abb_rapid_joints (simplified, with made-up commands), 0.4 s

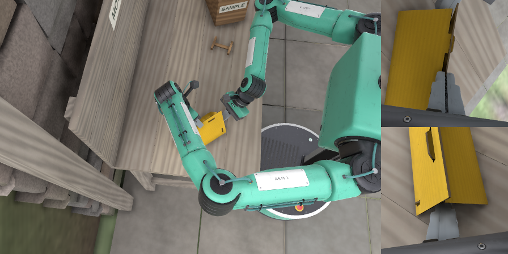R joints 68 23 -92 119 -140 67 51, 481 74 33, 38 45 -81, 77 -64 1, 0. L joints 97 27 -109 82 124 -97 106, 556 146 113, -56 2 -83, -68 56 47, 1. Torso joints 604. Base. Camera 491 543 1154, 8 -34 -94, -96 -29 2
T_ROB_R: MoveAbsJ [68.5,23.2,-91.8,119.2,-140.1,66.6,51.3], v10, fine, tool0;
T_ROB_R: g_MoveTo 0.0;
T_ROB_L: MoveAbsJ [96.6,27.1,-108.8,81.7,124.0,-97.2,106.3], v10, fine, tool0;
T_ROB_L: g_MoveTo 0.9;
Set_torso [604.2];
Set_base [0.0,0.0,0.0];

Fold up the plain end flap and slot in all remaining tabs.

T_ROB_R: MoveAbsJ [68.5,23.3,-91.8,119.0,-140.1,66.4,51.2], v10, fine, tool0;
T_ROB_L: MoveAbsJ [95.5,24.9,-109.3,78.2,124.8,-99.5,105.7], v40, fine, tool0;
T_ROB_L: g_MoveTo 0.3;
Set_base [0.0,-0.1,0.0];
